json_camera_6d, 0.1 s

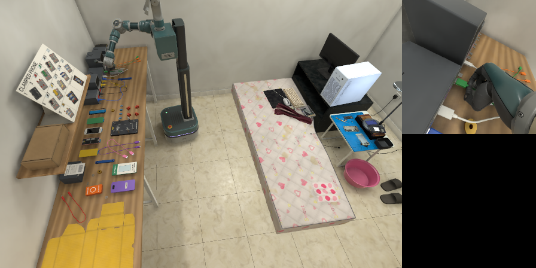R -868 -582 2051, -26 60 76, -14 -80 59, 0, tips 18 39 105, 19 53 107, 7 43 67, -10 40 59, -21 39 54. Base. Camera 1305, -1 -60 -80
{"arm": {"position": [-0.868, -0.582, 2.051], "rotation": [-0.955, -0.050, -0.292, -0.137, -0.799, 0.585], "gripper": 0.000, "thumb": [0.018, 0.039, 0.105], "index": [0.019, 0.053, 0.107], "middle": [0.007, 0.043, 0.067], "ring": [-0.010, 0.040, 0.059], "little": [-0.021, 0.039, 0.054]}, "base": [0.000, 0.000, 0.000]}

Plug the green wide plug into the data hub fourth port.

{"arm": {"position": [-0.871, -0.582, 2.050], "rotation": [-0.958, -0.063, -0.281, -0.119, -0.801, 0.587], "gripper": 0.000, "thumb": [0.020, 0.054, 0.096], "index": [0.022, 0.039, 0.098], "middle": [0.007, 0.043, 0.065], "ring": [-0.010, 0.041, 0.057], "little": [-0.021, 0.040, 0.053]}, "base": [0.000, 0.000, 0.000]}
